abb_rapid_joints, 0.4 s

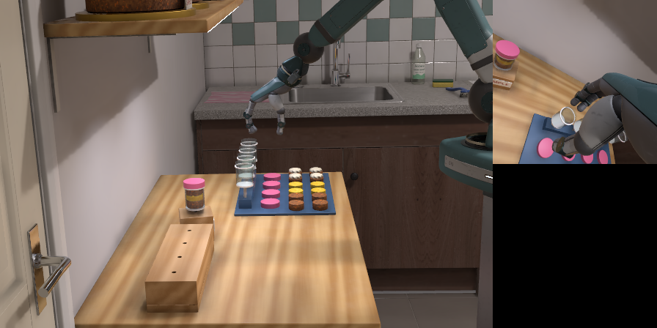R joints 49 19 111 13 1, 436 -407 238, 0 1 -100, 65 -76 0, 60, tips 15 9 124, 21 84 126, 4 84 125. Torso joints 696. Base. Camera 1238 1236 643, -40 -88 -26, -91 42 -3
MoveAbsJ [48.8,19.1,111.3,12.8,0.5], vmax, fine, tool0;
g_MoveTo 60.0;
Set_thumb [15.1,9.2,124.4];
Set_index [21.1,84.2,125.5];
Set_middle [4.1,84.3,125.3];
Set_torso [696.1];
Set_base [0.0,0.0,0.0];

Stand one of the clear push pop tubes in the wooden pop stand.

MoveAbsJ [54.2,23.1,108.4,11.5,-0.4], vmax, fine, tool0;
g_MoveTo 60.4;
Set_thumb [15.3,9.6,124.3];
Set_index [21.1,84.4,125.5];
Set_middle [4.1,84.5,125.4];
